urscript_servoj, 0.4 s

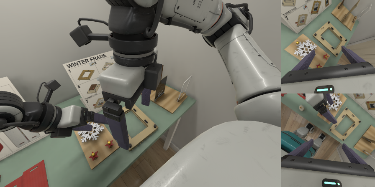R joints 112 41 -73 128 -57 103 61, 279 -140 1062, 0 0 -100, 52 -85 0, 128. L joints 96 30 -97 111 -85 49 45, 415 -62 933, 7 -58 -81, -59 -68 43, 117. Torso joints 322. Base. Head -36 41. Camera 138 -50 1299, 61 -44 -66, -59 -81 0
servoj([1.9507, 0.7173, -1.2799, 2.2285, -1.0015, 1.7965, 1.0704]) # right
rq_move(0) # right
servoj([1.6781, 0.5203, -1.6997, 1.9360, -1.4826, 0.8481, 0.7862]) # left
rq_move(22) # left
set_torso([0.322])
set_base([0.000, 0.000, 0.0000])
set_head([-0.6322, 0.7193])

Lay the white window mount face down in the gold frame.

servoj([1.9506, 0.7203, -1.2787, 2.2311, -1.0004, 1.7965, 1.0701]) # right
servoj([1.6792, 0.5171, -1.6995, 1.9354, -1.4841, 0.8484, 0.7897]) # left
set_base([0.012, -0.001, -0.2100])
